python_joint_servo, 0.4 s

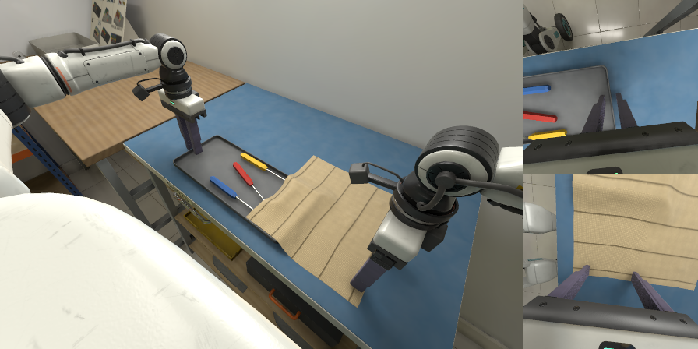R joints 99 15 -103 101 -83 78 -2, 402 -15 813, 0 0 -100, 100 -8 0, 100. L joints 90 78 -92 87 90 -88 4, 430 518 819, 0 0 -100, 7 100 0, 26. Torso joints 264. Base. Camera 135 48 1234, 56 41 -72, 60 -80 0
right.servo_j([1.737, 0.268, -1.805, 1.759, -1.444, 1.359, -0.030])
right.gripper.move(0.100)
left.servo_j([1.565, 1.369, -1.598, 1.513, 1.570, -1.542, 0.076])
left.gripper.move(0.026)
torso.move(0.264)
base.move(0.000, 0.000, 0.000)

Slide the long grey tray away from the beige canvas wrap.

right.servo_j([1.735, 0.272, -1.808, 1.769, -1.456, 1.349, -0.023])
left.servo_j([1.566, 1.374, -1.594, 1.513, 1.576, -1.541, 0.062])
left.gripper.move(0.005)
